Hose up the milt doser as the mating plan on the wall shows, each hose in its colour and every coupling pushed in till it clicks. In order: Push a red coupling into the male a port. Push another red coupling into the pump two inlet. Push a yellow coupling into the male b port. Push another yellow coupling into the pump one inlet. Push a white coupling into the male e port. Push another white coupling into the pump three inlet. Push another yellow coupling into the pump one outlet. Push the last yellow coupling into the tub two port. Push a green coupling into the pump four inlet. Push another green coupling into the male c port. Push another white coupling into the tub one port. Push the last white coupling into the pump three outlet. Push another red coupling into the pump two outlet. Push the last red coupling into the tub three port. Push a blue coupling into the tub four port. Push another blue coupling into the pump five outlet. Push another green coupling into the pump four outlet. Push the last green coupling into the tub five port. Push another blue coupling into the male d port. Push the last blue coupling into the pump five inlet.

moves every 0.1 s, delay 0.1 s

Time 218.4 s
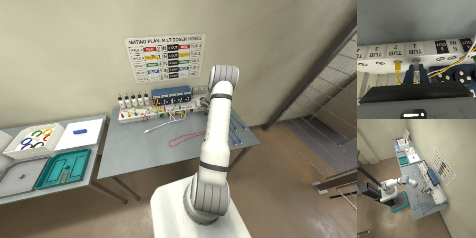C547 R543671453483569571403500476014e541558355 E483547

hold
R500507499
R500510499
R500512499498500500500
R500514499497500500500
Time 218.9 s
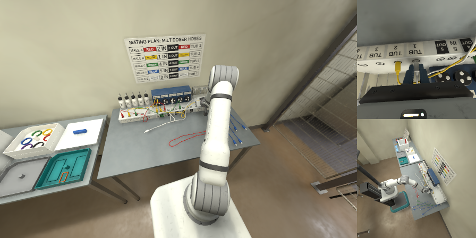C547 R543672453483568571403500477014e541558356 E483547

R500515499
R500513498
R500512498
hold
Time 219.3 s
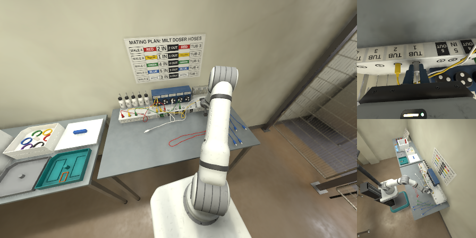C547 R543673453483569571403500477014e542559356 E483547

hold
R500504499498500499500
R500498499499500499500
R500496500
hold
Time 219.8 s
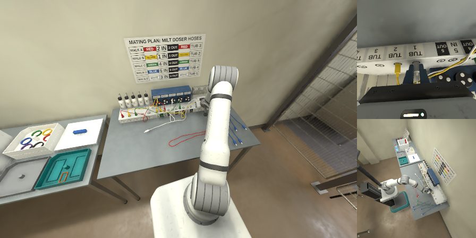C547 R543673453483569571403500477014e541559355 E483547

hold
R500499499
R500502499501500500510
R500503499501500500508
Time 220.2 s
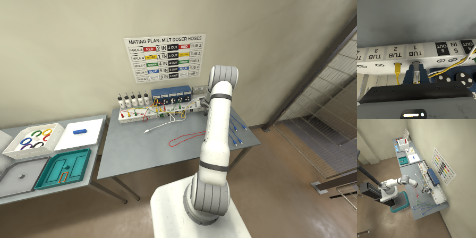C547 R542673453483570570403500477014e541559355 E483547

hold
hold
R501498498
R503490490
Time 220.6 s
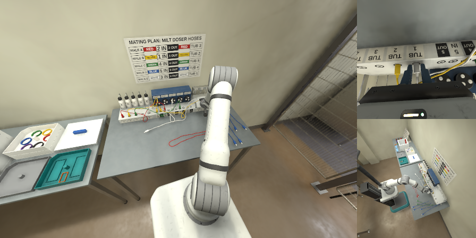C547 R543674453483569571403501477022e541559356 E483547

R504480481500500500506
R504465472501501500500
R500453467
R487452464500503500500
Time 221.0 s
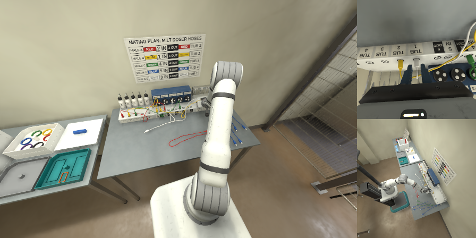C547 R544666446484569571403501477024e541551349 E483547

R473459461497506501500
R457471462491513503500
R451482466486520506500
R459492476487518506500
